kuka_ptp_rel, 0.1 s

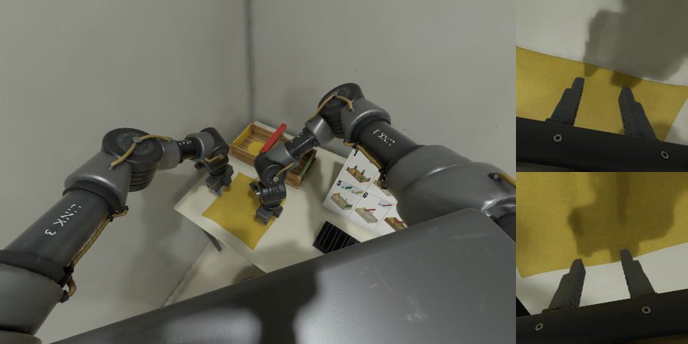R joints 78 14 -126 107 -55 -22 -40, 383 -139 42, 0 0 -100, 64 -77 0, 44. L joints 77 -12 -127 50 -56 11 20, 554 9 42, -1 1 -100, 65 -76 -1, 44. Torso joints 918. Head -16 55. Camera 120 -20 753, 55 -16 -82, -28 -96 0

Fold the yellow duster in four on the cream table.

R: PTP_REL {A1 0.01, A2 -0.01, A3 0.01, A4 -0.03, A5 0.00, A6 0.05, A7 -0.02}
L: PTP_REL {A1 -0.07, A2 -0.08, A3 -0.10, A4 -0.30, A5 0.04, A6 0.16, A7 -0.13}
